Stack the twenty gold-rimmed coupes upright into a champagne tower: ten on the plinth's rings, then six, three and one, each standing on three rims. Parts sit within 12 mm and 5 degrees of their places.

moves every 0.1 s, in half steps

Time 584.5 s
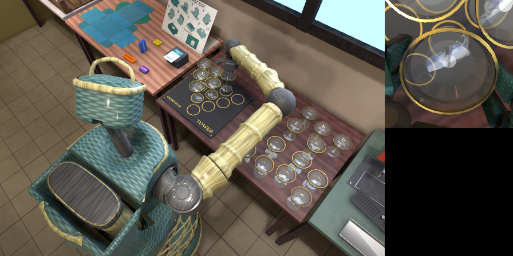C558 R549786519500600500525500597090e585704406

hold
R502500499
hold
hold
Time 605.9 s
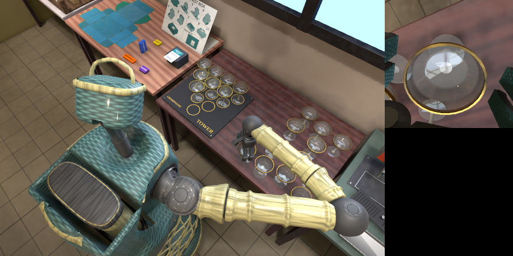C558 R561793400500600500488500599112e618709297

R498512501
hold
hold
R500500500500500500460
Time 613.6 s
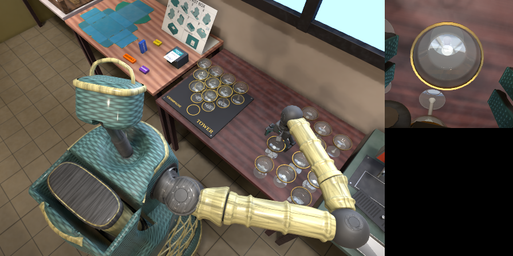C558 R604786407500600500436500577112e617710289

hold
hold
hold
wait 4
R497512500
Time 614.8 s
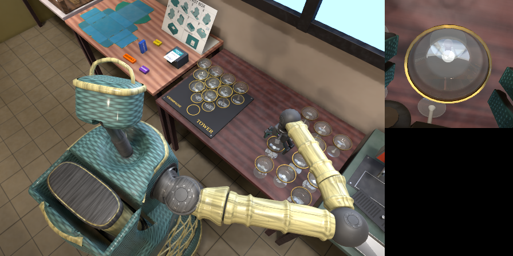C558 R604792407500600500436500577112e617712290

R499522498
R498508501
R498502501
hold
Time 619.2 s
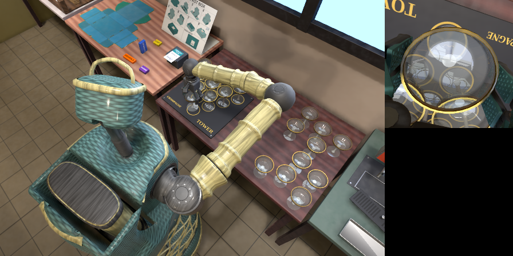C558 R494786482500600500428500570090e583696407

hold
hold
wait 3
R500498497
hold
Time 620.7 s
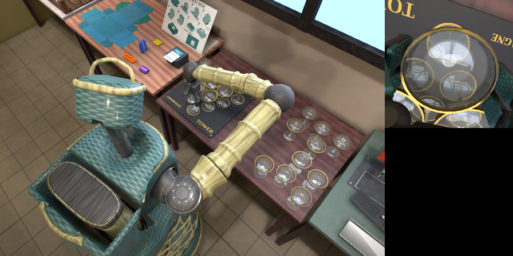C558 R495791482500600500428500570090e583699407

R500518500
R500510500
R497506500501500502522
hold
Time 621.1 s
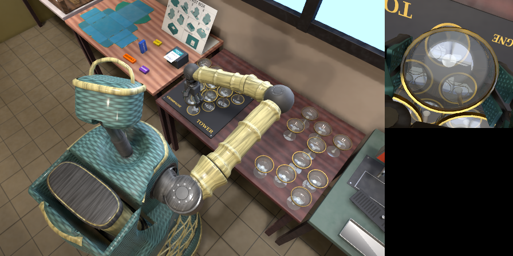C558 R495793482499600501428499570091e583700408

hold
hold
R500500500
hold
hold
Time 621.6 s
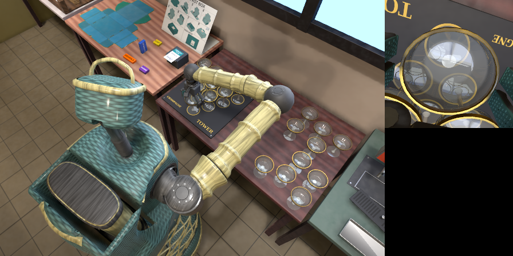C558 R495794482499600501428499570112e583700408

R500486500
R502468499
R512450496
R526440491500502500500
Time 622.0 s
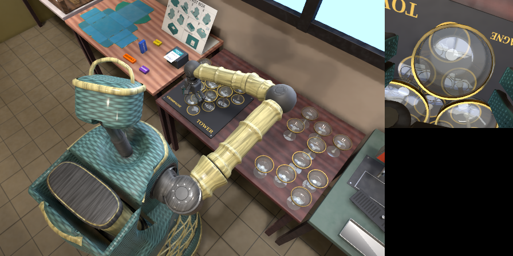C558 R496786482499600501428499570112e584697406

R552444483500506500500
R578456471497508500500
R598470467499510498500
R602482463500512500500e558498417
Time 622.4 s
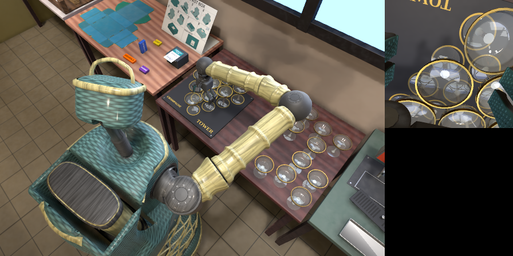C558 R514778476500600501433499574112e593691393

R605492464500512500500e556506415
R607498462498512501500e551504414
R607502462499512498500e545504416
R606502465499512498500e542508416
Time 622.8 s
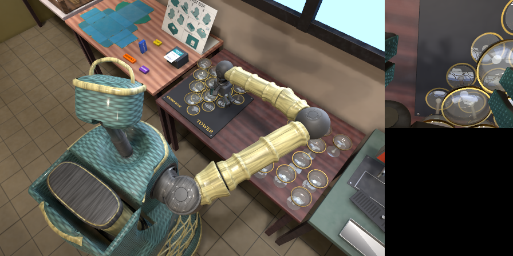C558 R537777468499600501440499580112e605693374

R605504464499510498500e537512420
R608506464499512498500
R605508464500512500500
R604506465500512500500
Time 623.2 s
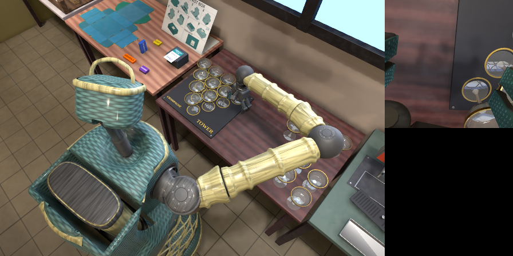C558 R557778461499600501446499584112e612695357

R607506462499512498500
R607506462499512498500
R605506464499512498500e517516430
R605506464499512498500e514516435
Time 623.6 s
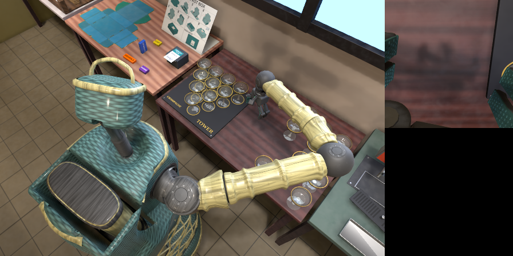C558 R580780453499600500454499589112e617698341

R605506464499512498500e512516439
R605504464500512500500
R605506464500512500500
R605508464499512498500
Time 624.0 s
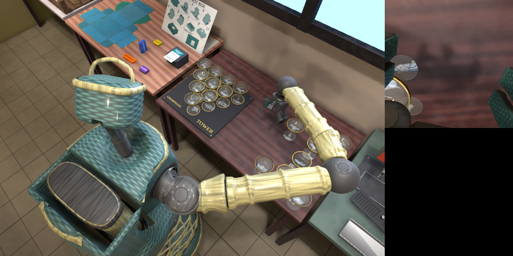C558 R606781445499600500463500593112e619701328

R605508464500512497500
R605508464500512497500
R595510466499510498500
R584512472499508498500
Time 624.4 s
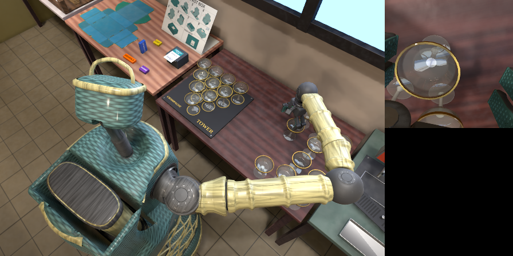C558 R628784437499600500471500596112e619703320

R561514482500506497500e502516486
R536512488502504499500
R514508495
hold
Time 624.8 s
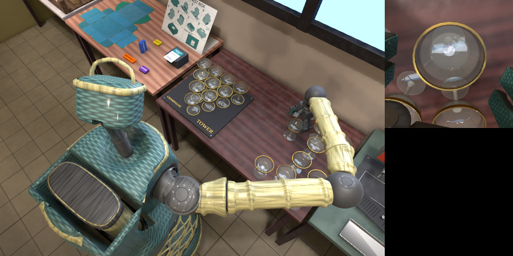C558 R635786435499600500473499596112e620706317

R498498501499500498500
R498498501
R498500501
R497512500
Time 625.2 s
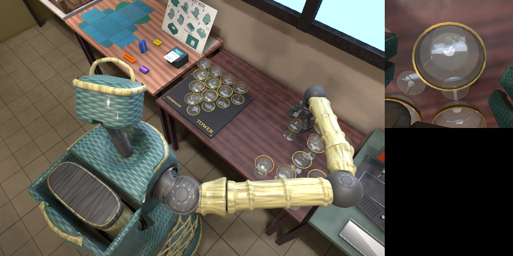C558 R635786435500600500473500596112e620705318

R497526500
R498538501
R500542500
R499534498
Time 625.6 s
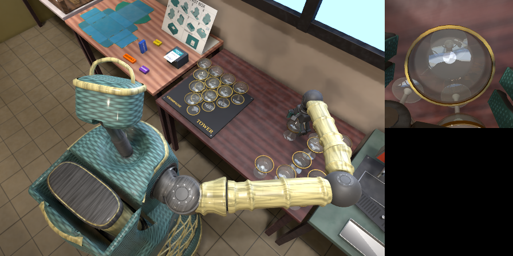C558 R635795435500600500473500596112e620708319

R497520500
R498508501
R498502501
hold
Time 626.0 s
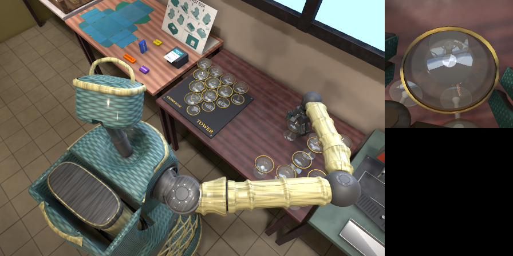C558 R635796435500600500473500596112e620709319

R497498500500500500460
R497498500500500500460
R498500501500500500460
R500502500500500500460
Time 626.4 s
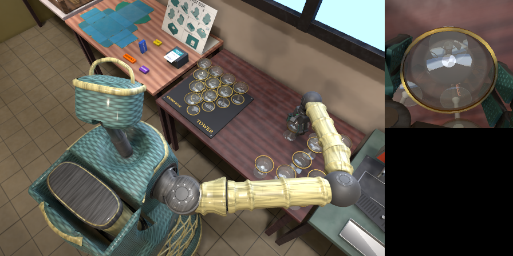C558 R635796435500600500473500596091e620709319

R500498500500500500490
R499486498500500500490
R497470500500500500490
R494442505
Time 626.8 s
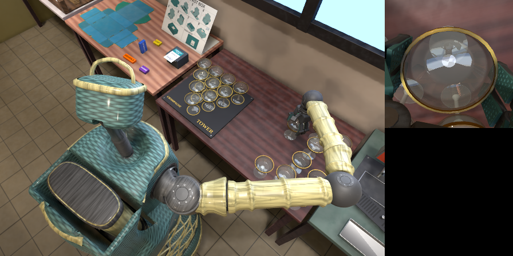C558 R635792435500600500473500596090e620708319

R488420511
R475406524500504500500
R461408534500508500500
R444418549499510498500e494470539
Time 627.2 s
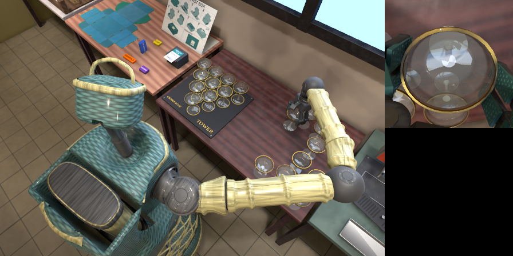C558 R630776439500600500476500597090e619700320

R434434559500510500500
R428450567498510501500
R423458570498510501500
R420468573500510500500
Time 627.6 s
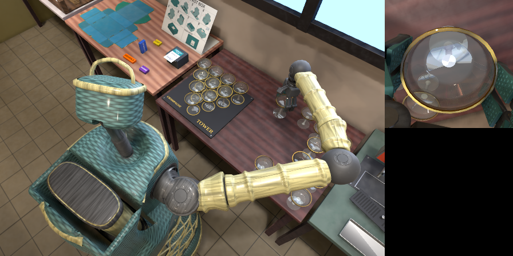C558 R613763455500600499485501599090e617694333

R417476572500510500500
R417482572500510500500
R418484574500508500500e480488577
R418486574503510500500
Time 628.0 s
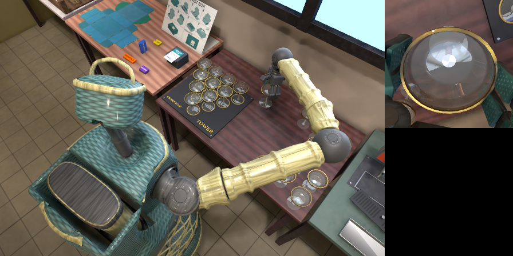C558 R595760470500600499492501600090e613690350

R418486574503510500500
R420488573500510500500
R416488575500510500500
R418488574500510500500
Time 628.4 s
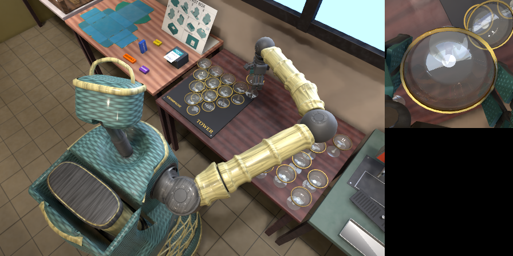C558 R578758486500600500500500600090e606687367

R418486571500510500500
R420486573500510500500
R418488574502508499500
R418488574503508500500
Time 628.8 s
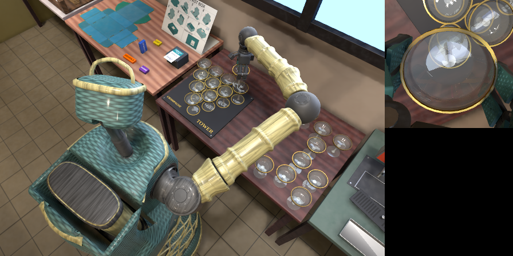C558 R562755500500600499506501600090e596684385

R418486571501510502500
R418486571500510500500
R416488575502510499500
R418490574502510499500
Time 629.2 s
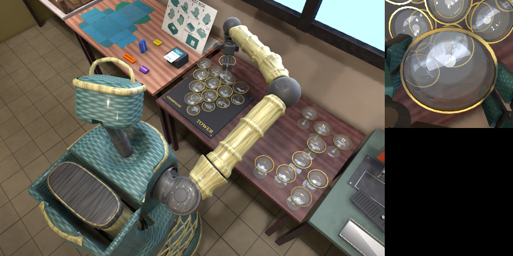C558 R543753518500600499514501599090e583683402

R418492574500510500500
R418496574500510500500
R420502573503510500500
R426512565503508500500
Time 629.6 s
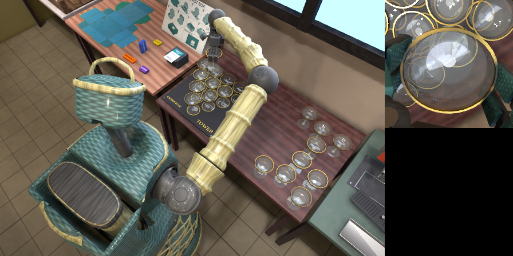C558 R525753533500600499522501598090e566685418

R440520553502506499500
R461524534502506499500
R480524517
R495514506
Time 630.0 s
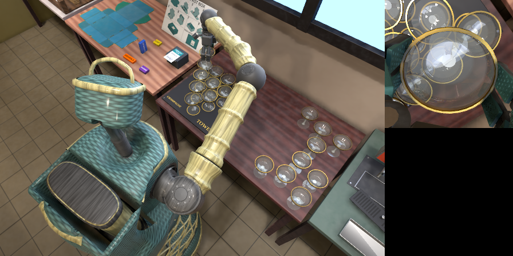C558 R517758540500600500525500597090e556688426

R501504502
hold
R499498498
hold
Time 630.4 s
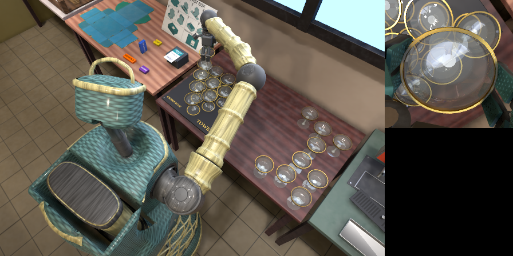C558 R517758540500600500525500597090e556689426

hold
R502506499
R502514499
R502520499503500500500
R502522499
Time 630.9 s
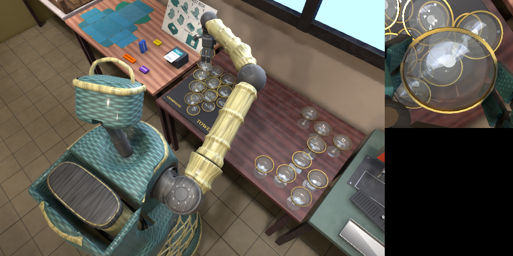C558 R518760540500600500525500597090e557690426

R500520500
R500518500
R500512500
R500506500500500500521
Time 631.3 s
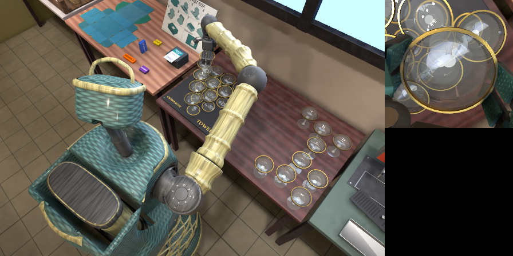C558 R518765540500600501525499597090e558692426

hold
hold
hold
hold
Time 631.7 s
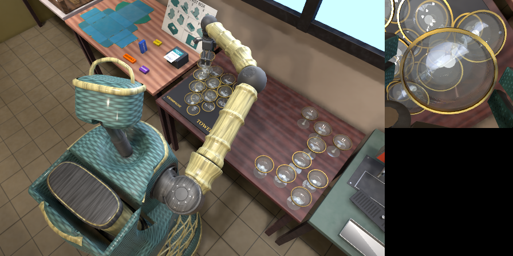C558 R518765540500600501525499597112e558692426

hold
R500486500
R502470499
R508452494
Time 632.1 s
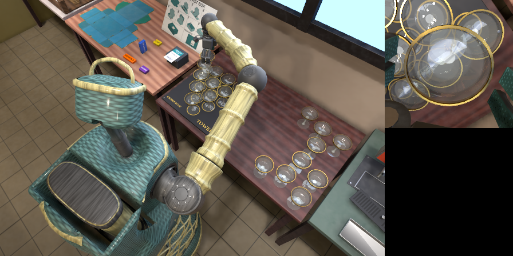C558 R518761540500600501525499597112e558691426

R519446486
R544452472500504500500
R566468458498506501500
R584486449498506501500
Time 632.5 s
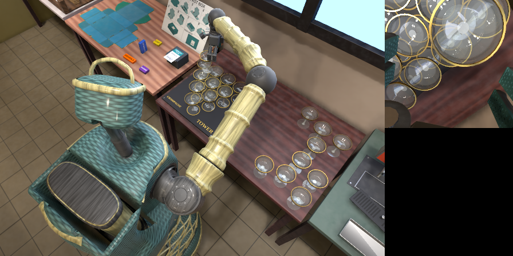C558 R529752533500600501527499596112e564685419

R592498443500508500500
R594508442500510500500
R594514442497510500500
R592520443497508500500
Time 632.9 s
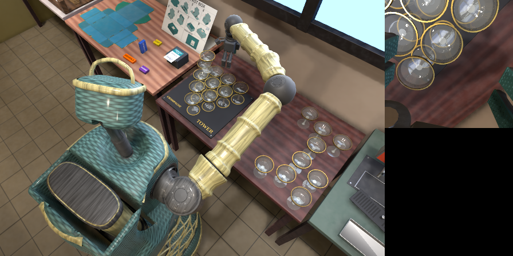C558 R549754521500600501534499594112e579684406

R592524443498508501500
R591524442500508500500
R592524443500510500500
R592522443499510498500
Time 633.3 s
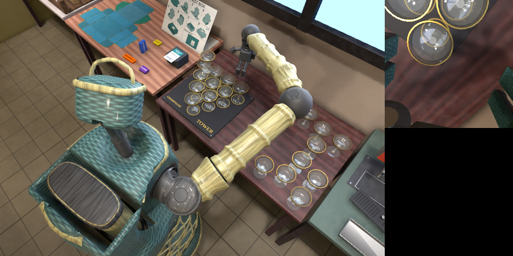C558 R570760509500600501540499592112e592686392

R592524443497508500500
R591524442498508501500
R592524443500510500500
R592522443500510500500
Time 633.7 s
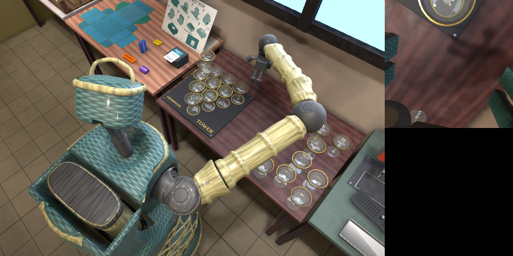C558 R587764498500600501545499589112e601689379

R591524444499508498500
R591524444499508498500
R591524444500508500500
R591522442500510500500
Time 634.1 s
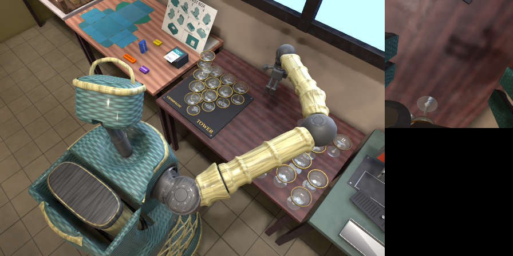C558 R609770484499600501551500586112e608692367

R591522442499510498500
R592522443499510498500
R591524444500508500500
R592526443500508500500
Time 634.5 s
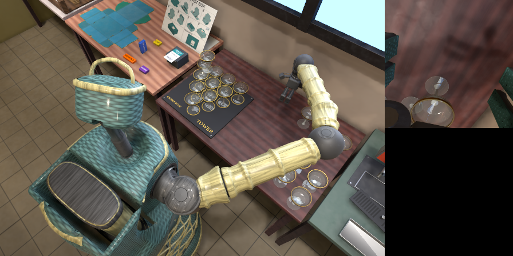C558 R630775472499600501557500582112e613696356

R592526443499510498500
R589526446499510498500e514526462
R588526444500508500500
R583526448500508500500
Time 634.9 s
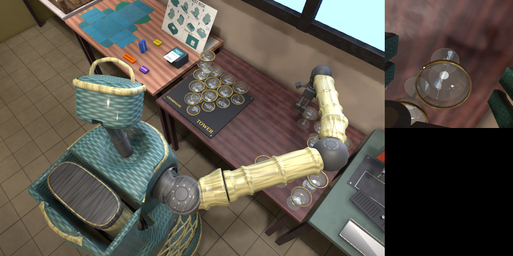C558 R649781460499600500562500578112e616701347

R569526456499506498500
R549524468499504498500
R528516484
R512508493500502497500
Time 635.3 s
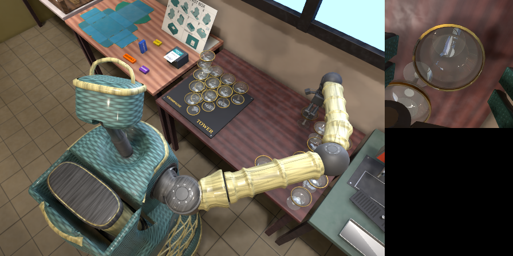C558 R659786454499600500564501576112e617704344

hold
hold
hold
hold
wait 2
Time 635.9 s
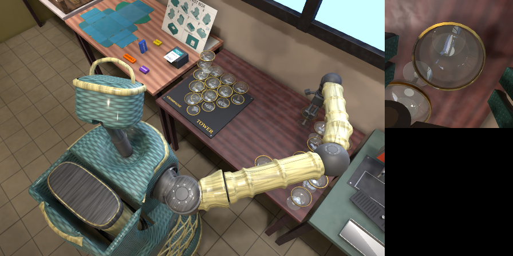C558 R659786454500600500565500576112e617704344

R496498501
hold
R498498501
hold
hold
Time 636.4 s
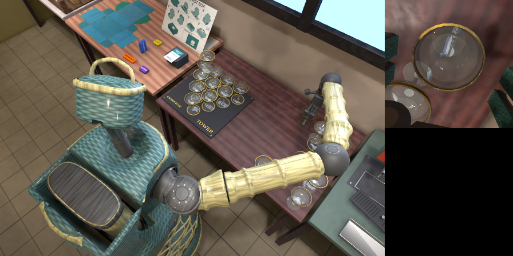C558 R659786454500600500565500576112e617704344

R499512498
R499526498
R500540500
R500542500
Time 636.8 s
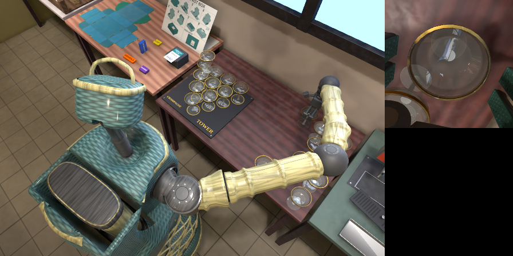C558 R659792454500600500565500576112e617706345

R500534500
R499520498
R497508500
R498502501
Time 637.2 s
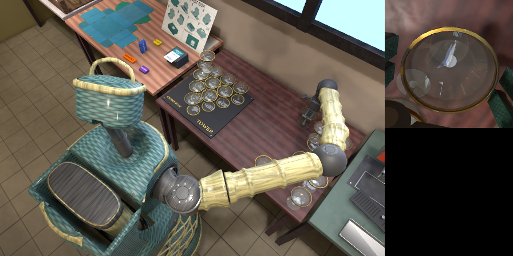C558 R659797454500600500565500576112e617709345

hold
R500498500500500500460
R500498500500500500460
R497498500500500500460
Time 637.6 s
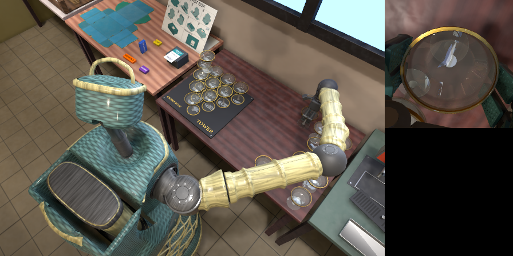C558 R659796454500600500565500576090e617709345

R497498500500500500460
R500500500500500500490
R500500500500500500490
R498492501500500500490
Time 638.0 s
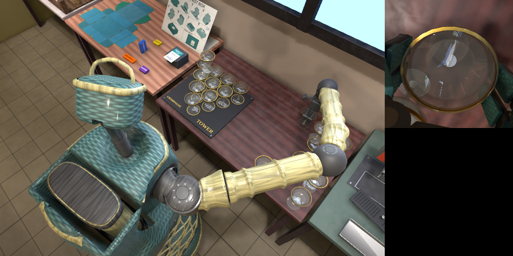C558 R659796454500600500565500576090e617709345

R498478501
R494454502
R485428506
R468414517500502500500
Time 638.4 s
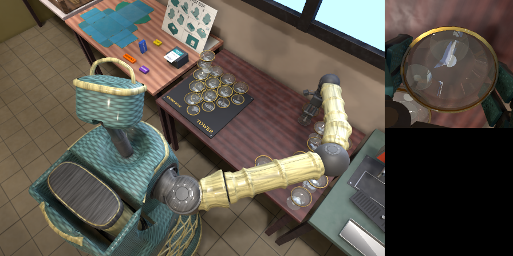C558 R657785455500600500565500576090e617705344

R447414530500506500500
R428424541498508501500
R416436548498508501500
R410450550500510500500
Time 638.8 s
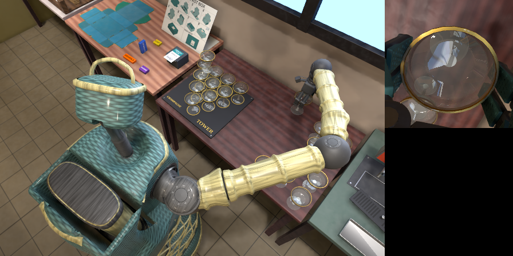C558 R642771464500600500569500572090e615696347

R406460551500510500500
R404468552498508501500
R402474556498508501500
R402478556501510502500e484486545
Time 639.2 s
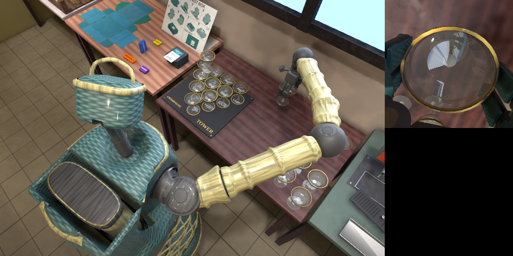C558 R621765475500600499574500567090e611690355

R399480556501510502500e482488546
R400480553500508500500e478484551
R401480554500508500500
R401480554500510500500
